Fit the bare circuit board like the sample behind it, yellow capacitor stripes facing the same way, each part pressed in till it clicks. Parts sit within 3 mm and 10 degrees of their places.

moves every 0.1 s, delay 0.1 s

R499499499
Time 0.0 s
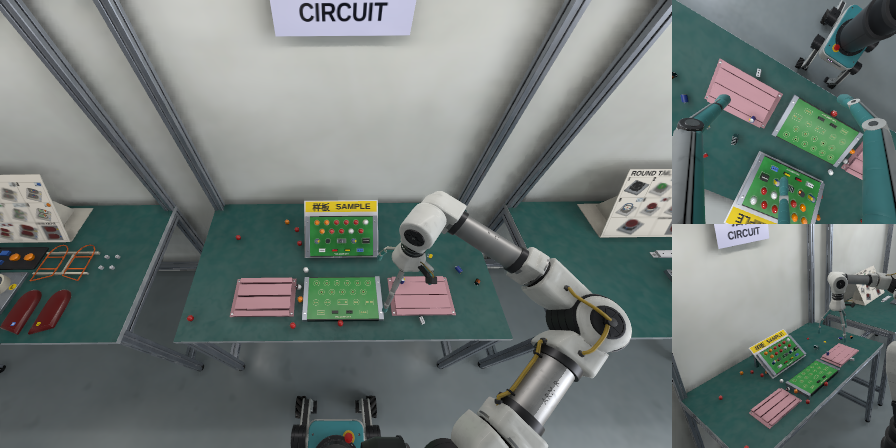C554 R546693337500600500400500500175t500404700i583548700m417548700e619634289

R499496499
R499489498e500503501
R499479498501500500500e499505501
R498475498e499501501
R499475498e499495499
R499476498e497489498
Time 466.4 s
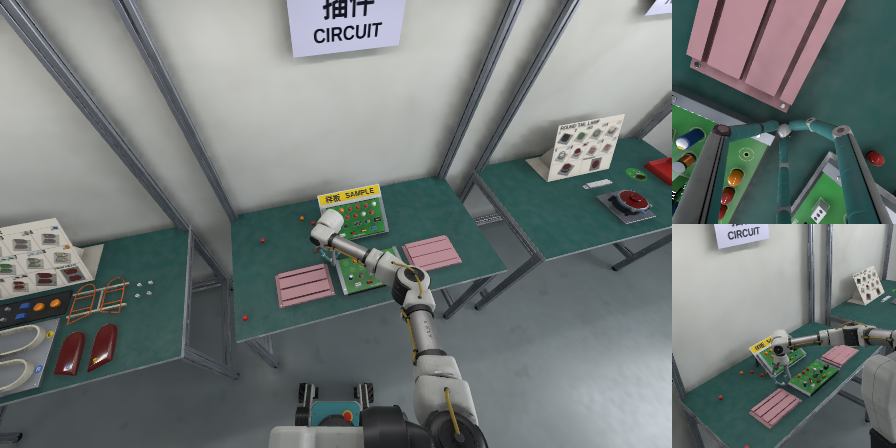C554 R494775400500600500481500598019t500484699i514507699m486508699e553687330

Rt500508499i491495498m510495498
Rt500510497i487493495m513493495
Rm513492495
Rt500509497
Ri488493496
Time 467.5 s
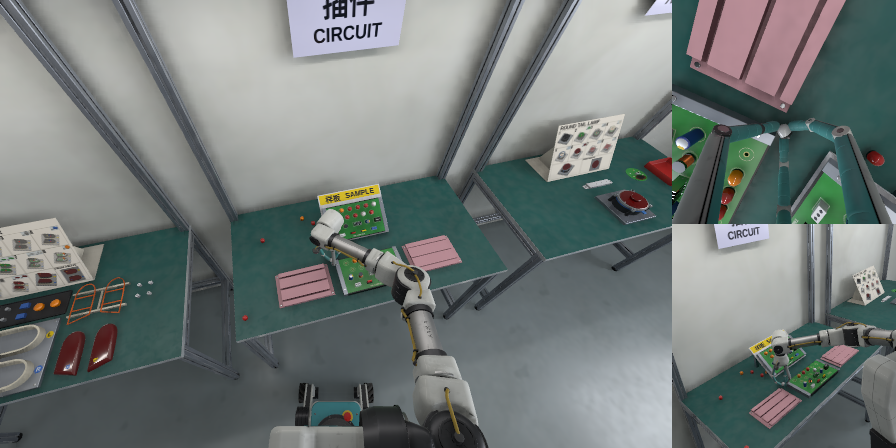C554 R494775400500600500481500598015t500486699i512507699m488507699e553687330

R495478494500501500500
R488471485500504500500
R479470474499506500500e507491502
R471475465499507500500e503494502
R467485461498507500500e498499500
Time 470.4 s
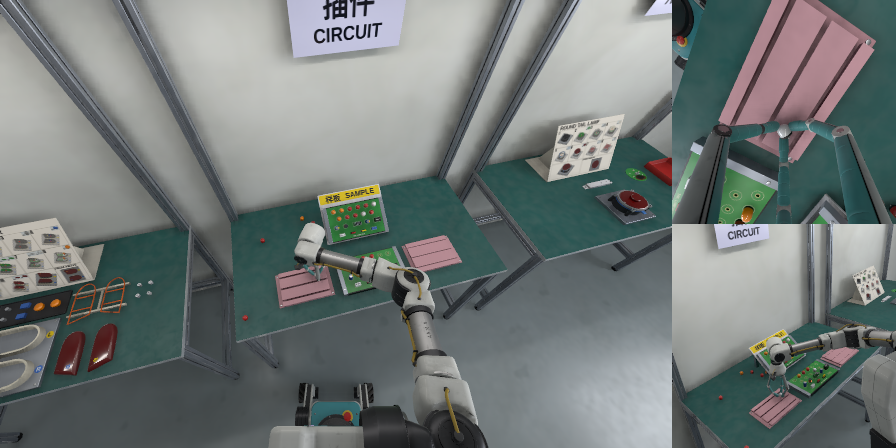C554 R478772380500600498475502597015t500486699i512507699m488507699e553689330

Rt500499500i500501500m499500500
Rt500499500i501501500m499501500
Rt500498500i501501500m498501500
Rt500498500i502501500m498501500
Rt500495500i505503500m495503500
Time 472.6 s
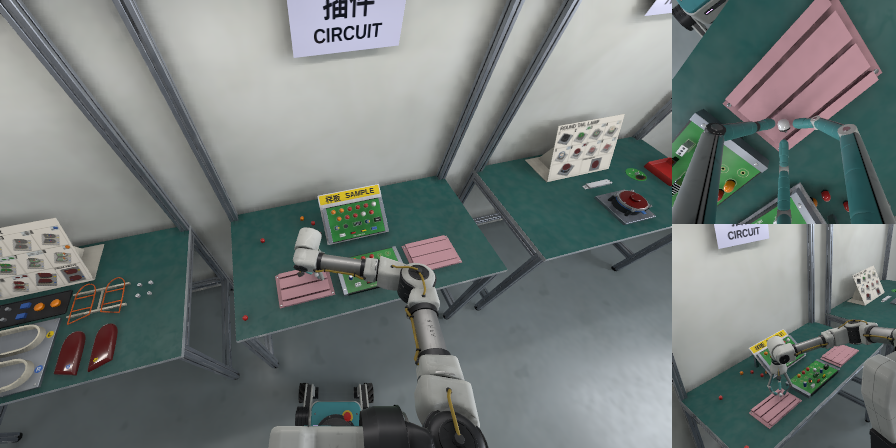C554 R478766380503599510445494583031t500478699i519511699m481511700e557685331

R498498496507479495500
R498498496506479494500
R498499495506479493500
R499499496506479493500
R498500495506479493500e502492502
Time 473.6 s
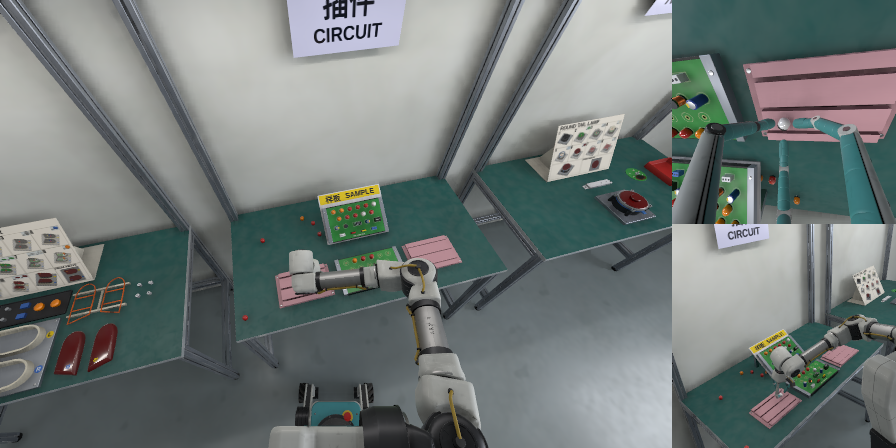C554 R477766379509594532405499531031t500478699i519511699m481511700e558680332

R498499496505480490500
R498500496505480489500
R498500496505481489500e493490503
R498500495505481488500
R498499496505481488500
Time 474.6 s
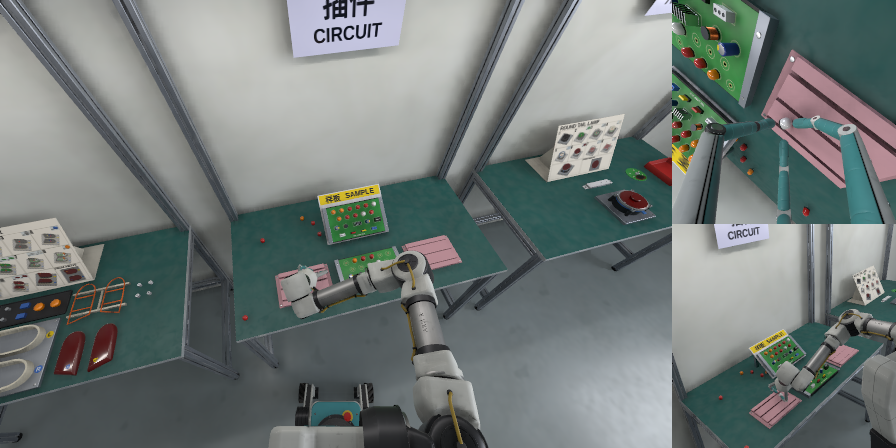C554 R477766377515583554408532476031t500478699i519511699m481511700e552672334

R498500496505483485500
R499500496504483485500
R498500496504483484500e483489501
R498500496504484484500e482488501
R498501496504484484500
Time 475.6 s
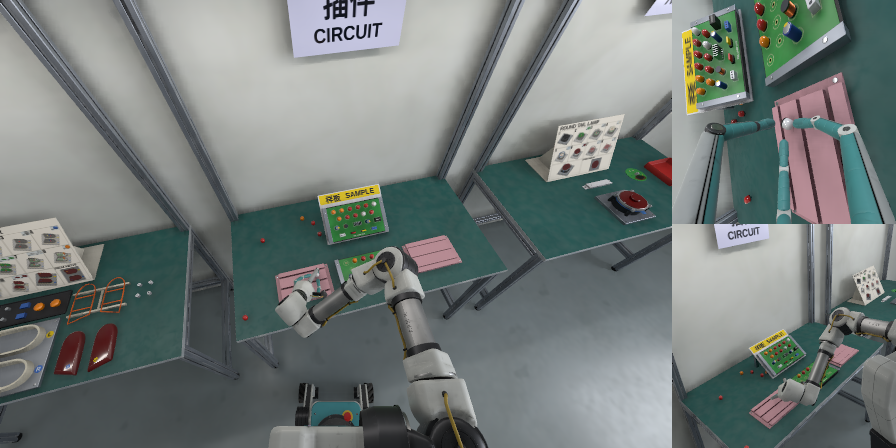C554 R477766376519567571455571445031t500478699i519511699m481511700e539668335

R499502498504488483500e493512497
R499503499503489485500e494513497
R499501500502493490500
hold
hold
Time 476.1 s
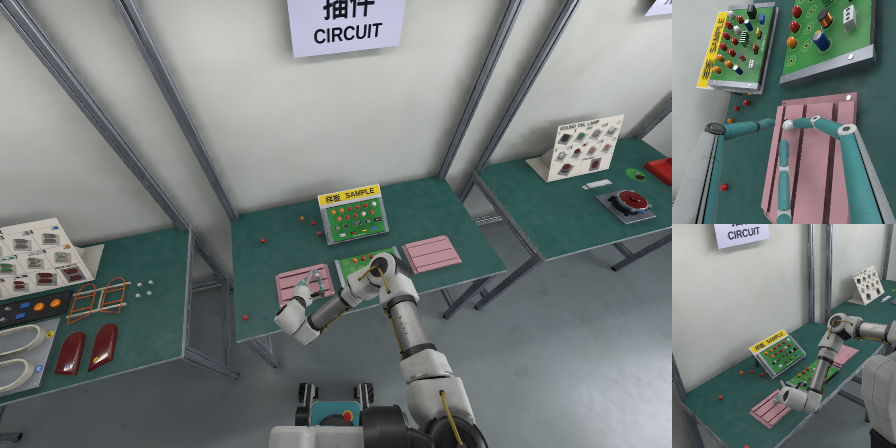C554 R477766376521559578484581443031t500478699i519511699m481511700e536673334

hold
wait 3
R501503502500499500500e507506500
R503507505500498500500e512510500
R504509507500498500500e514513499
R503507508e512513498
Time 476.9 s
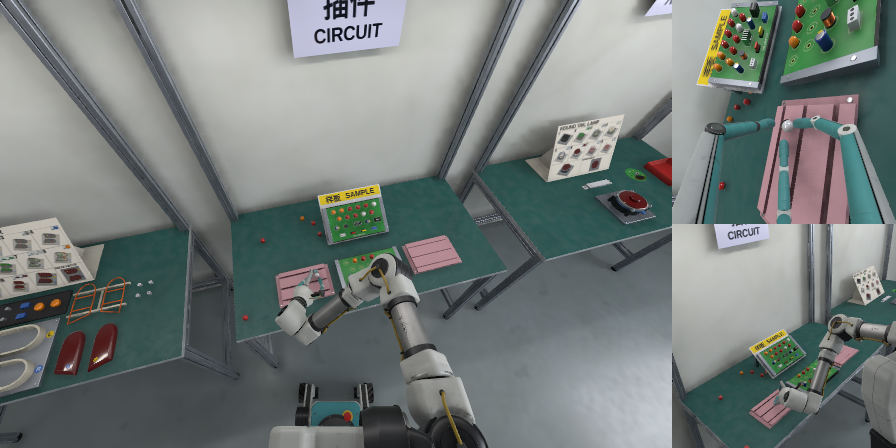C554 R477768376520559578485581443031t500478699i519511699m481511700e537674334

R501505507e510513498
R501504506e509512498
Re506507499
hold
hold
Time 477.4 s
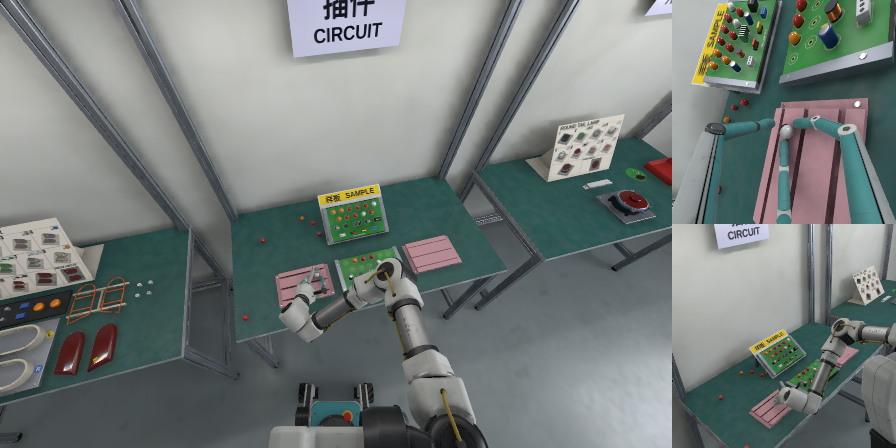C554 R478770380520559578486581443031t500478699i519511699m481511700e541679332

hold
Rt500502500i498499500m503499500
Rt500504500i496497500m505497500
R499499499500500500500
Rt500504500i496497500m504497500
Rt500504501i496498500m505497500
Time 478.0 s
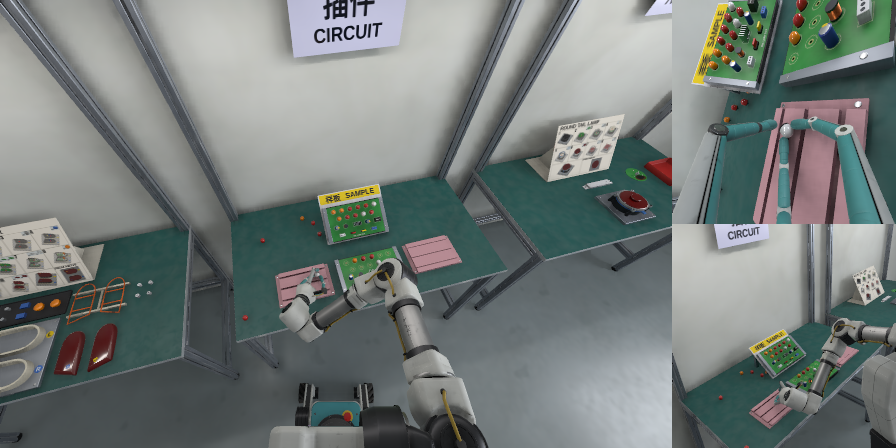C554 R478770380519559579486581443023t500482699i516509699m485509700e541680333

Ri499500500m501500500
Rt500504501i500501500
Rt500506500
Rt500506499
Rt500507499
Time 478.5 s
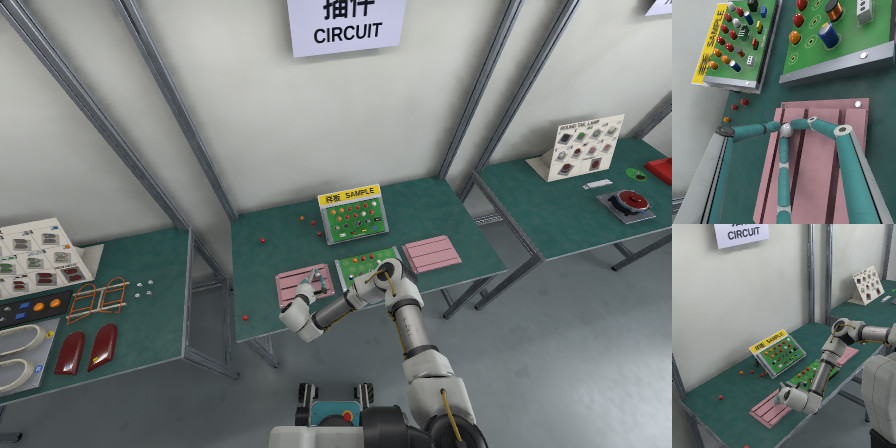C554 R478770380519559579486581443018t500489700i516509700m485508700e541680333

Rt500503499i495498499m505497499
Rt500506497i490494496m510494496
Rt500508496i487493495m513493495
Rt500508497
Rt500505499i491497497m509497497
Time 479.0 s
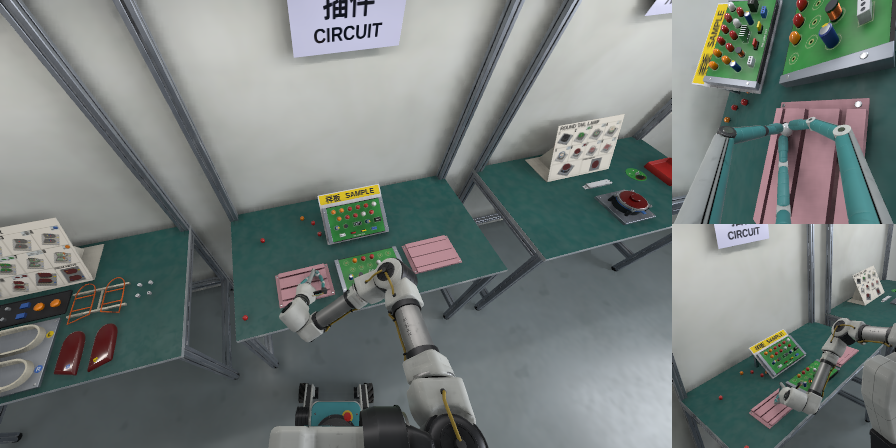C554 R478770380519559579486581443011t500493698i513506698m488506699e541679333

Rt500504499i492498498
hold
hold
R499492499
R501484500499500501500
R510476504496502506500i493499498
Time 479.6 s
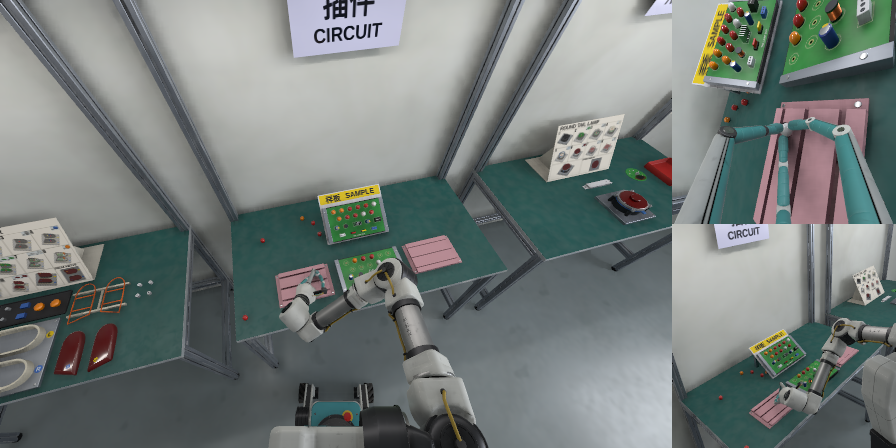C554 R478770380519559579486581443009t500493698i512506698m488506699e541679333

R520473508493505512500t500504499i496497499m504497499
R530475512490507516500t500505499m504497499
R535479514489507518500t500500502i501500503m499500503
R538483515488508518500t500500502i501500502
R539485515488508517500t500502502i499499502m501499502
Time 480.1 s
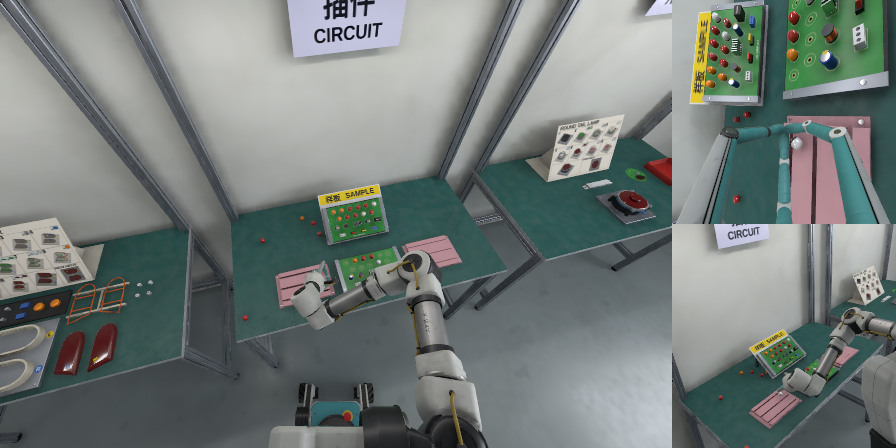C554 R487761383514570570469570436000t500496698i506505698m494504698e560671334

R529489511491506512500t500502500i497497500m504497500
Ri496497500m505496499
R503498500499501502500t500503499i498498499m502498499
Rt500507497i494496497m506496497
hold
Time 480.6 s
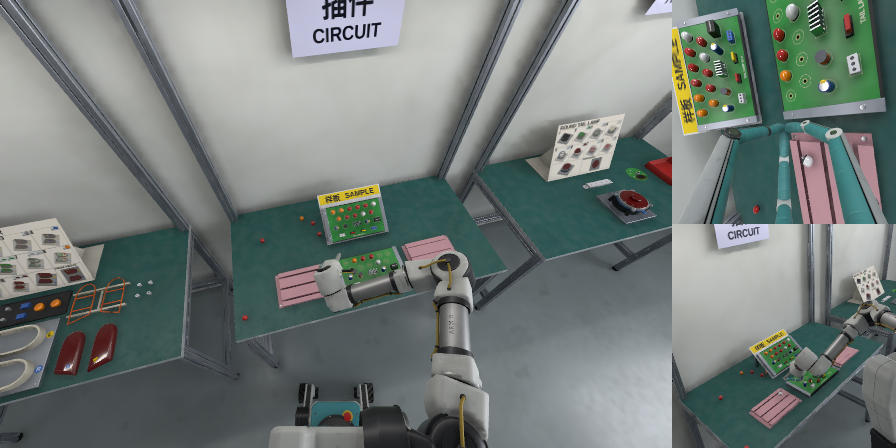C554 R497758387506579561453556432000t500495700i506504700m494504700e576667331

R498499498501500499500t500506498i495497498
R490500493504498496500t500500499i500499499m501499498
R481502487509496492500t500489500i507504500m493503500
R473506481513495488500t500483500i513507500m487507500
R470510479515495486500t500484500
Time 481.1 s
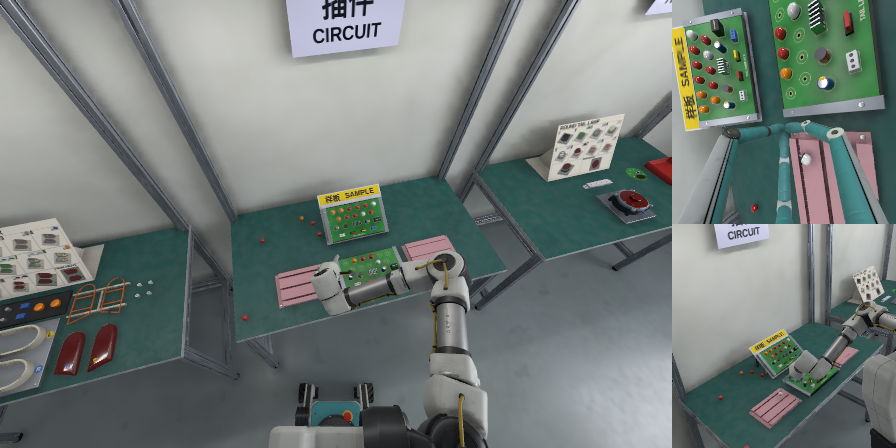C554 R495758385508576564457561434002t500494699i507504699m493504699e573669332

R469513479515495485500m492504500
R469516479515495484500
R469517480515495484500
R471519482514496485500
R478517491511497488500
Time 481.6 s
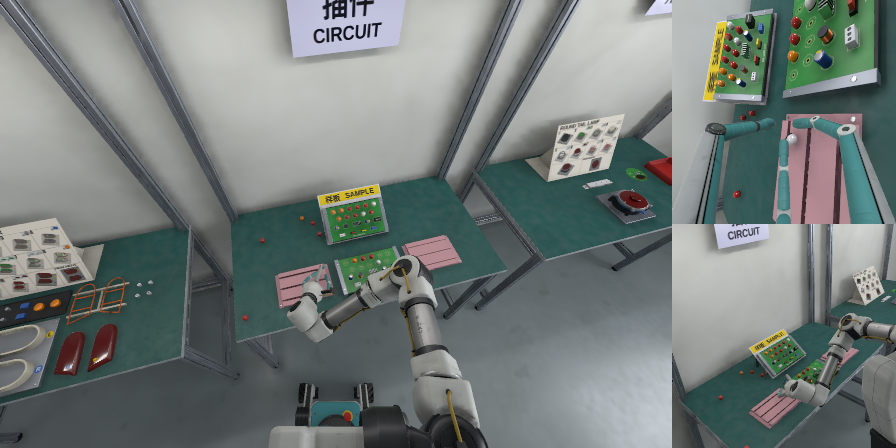C554 R483763377517557580478582447031t500478699i519511700m481511700e549679333

R487513500508498492500
R495507504
hold
R499500500500500500500
hold
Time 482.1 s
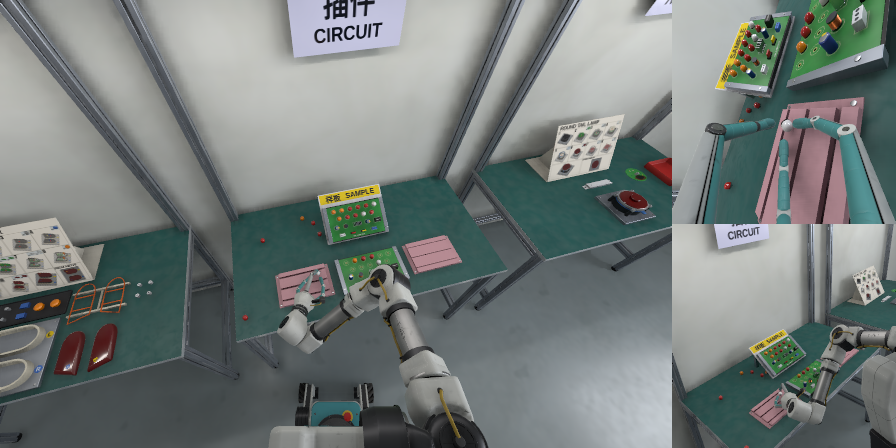C554 R478767377521545587489589456031t500478699i519511700m481511700e537685330

hold
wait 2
R502501504500498500500
R504504508500496500500e511500501
R505505511500496500500e514504500
R503505510e512508499
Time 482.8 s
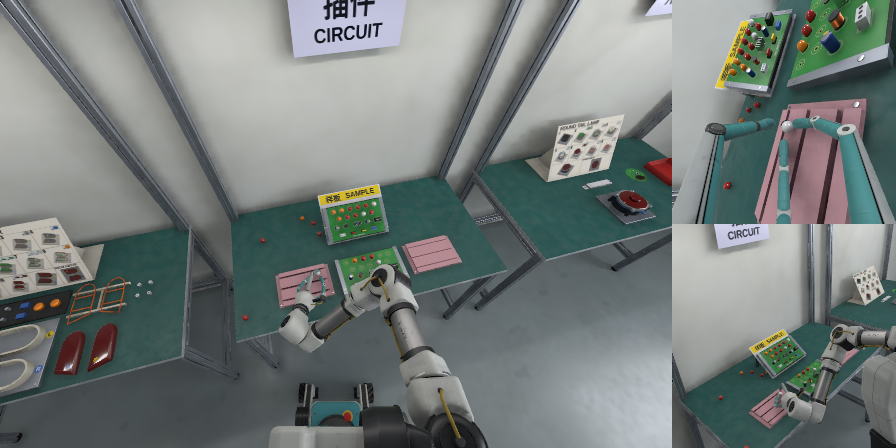C554 R478768378519545587490589456031t500478699i519511700m481511700e539685331

R502504508e510510498
R500503506e508510497
Re506507498
hold
hold
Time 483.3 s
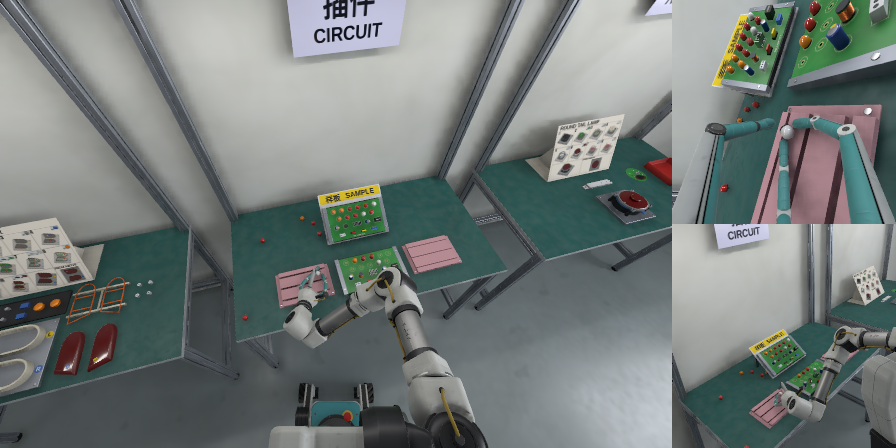C554 R479770382518546587491589455031t500478699i519511699m481511700e542689330

hold
Rt500502500i498499500m503499500
Rt500505500i496498500m505498500
Ri496498500
Rt500505500i496498500m504497500
Rt500505500i496498500m504497500
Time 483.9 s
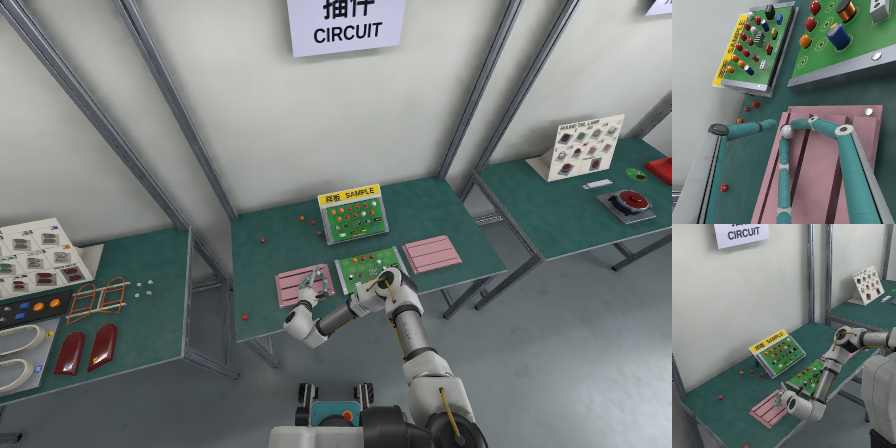C554 R479770382517546587491589455023t500482699i516509700m485509700e543689330

Ri499500500m501500500
Rt500505500i500501499
Rt500505500i500501499m500501499
hold
Rt500505500
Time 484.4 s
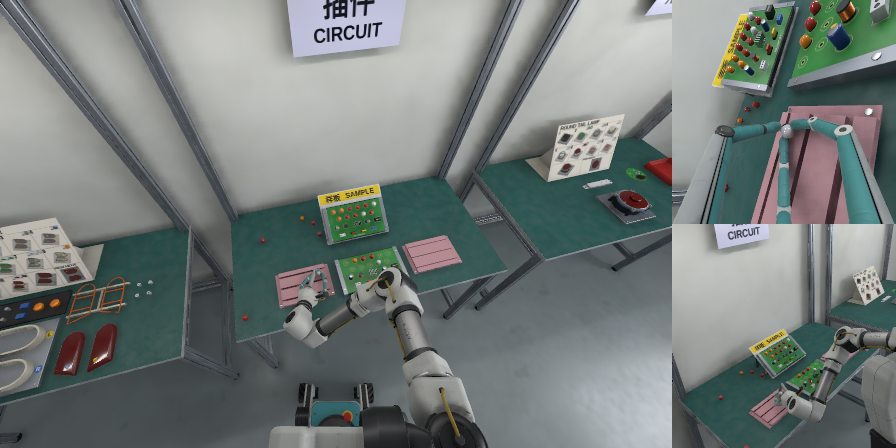C554 R479770382517546587491589455018t500490699i516509699m485509700e543689330

Rt500501499i498499499m503499499
Rt500505498i493496498m508496498
Rt500506497i491494497m510495497
Ri491495497m508495497
hold
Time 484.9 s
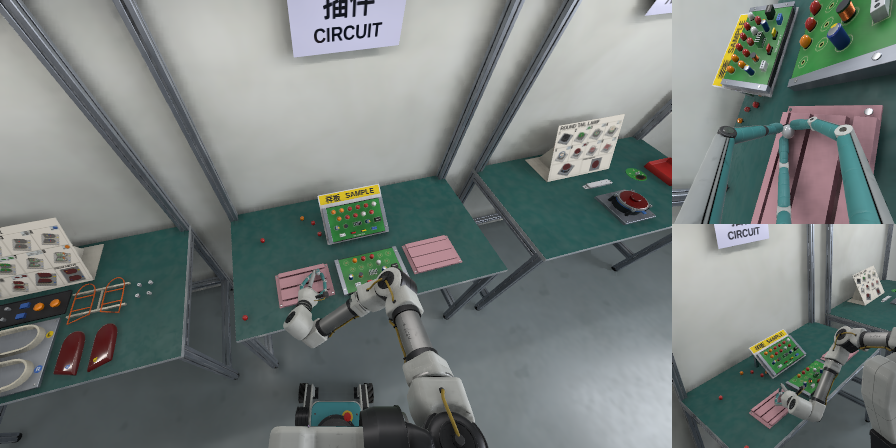C554 R479770382517546587491589455014t500492699i515508699m486507699e543689330

Rm507497498
hold
Rt500504499m508497498
R500498499
R500491499
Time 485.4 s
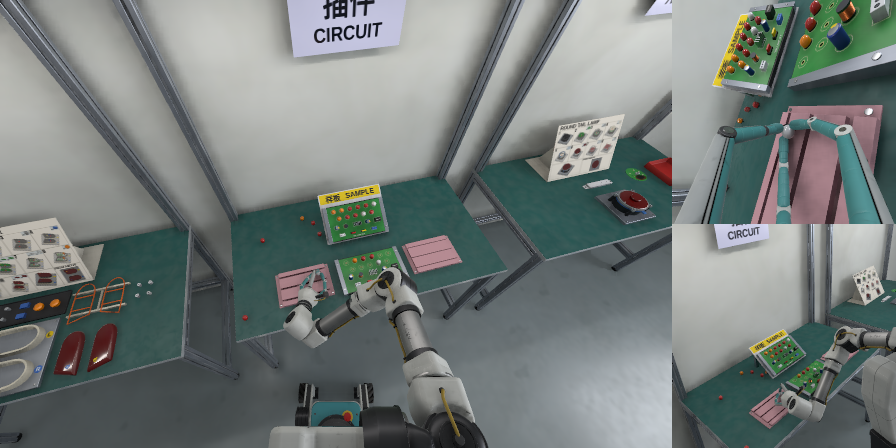C554 R479770382517546587491589455013t500493698i515508699m486507699e543689330

R501483500500500501500
R507477503497502506500
R516475506494503513500
R525477508491505518500
R530480510490506520500
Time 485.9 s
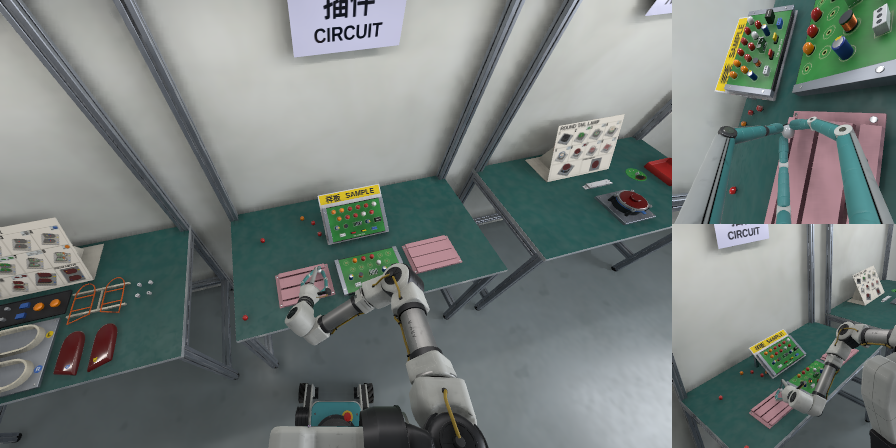C554 R482764383516549585484587453013t500493699i515508699m487507699e549684331

R532485510490507519500
R533487511490507519500e557484493
R533489511489507518500
R534489512489507518500
R534491512489508518500
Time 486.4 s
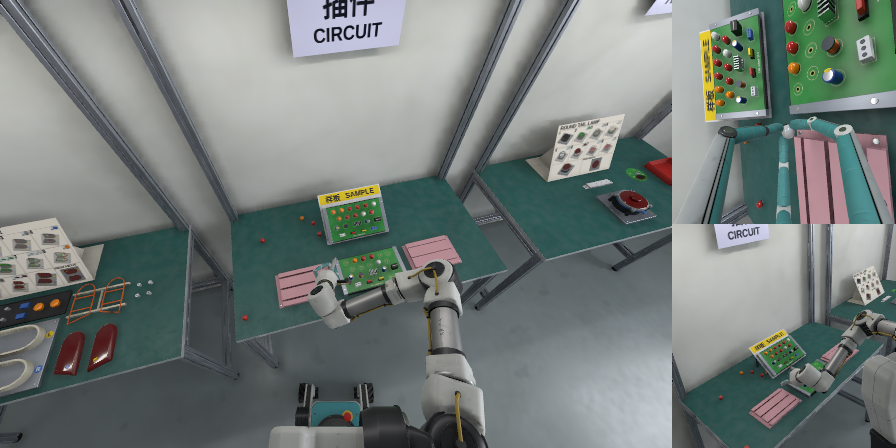C554 R495759387507566575456570443013t500493699i515508699m487507699e574677330

R534492511489509518500i491497497m509498497
R534493511488509517500
R534493512488509517500
R534494513487509516500m508497497
R534494512487510516500
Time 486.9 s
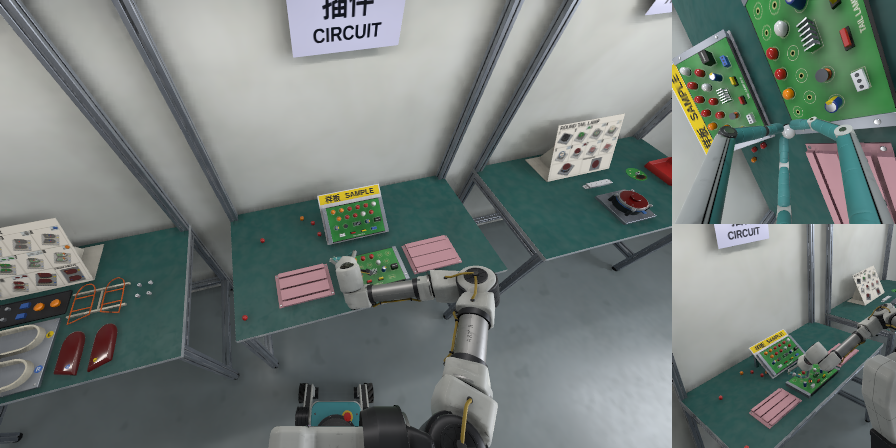C554 R509757391496578562432544441013t500493699i515508699m487508699e595673322

R534494512487510515500e530485482
R534495512487511515500
R534496512486511514500
R535497512486511514500
R535497513485511514500
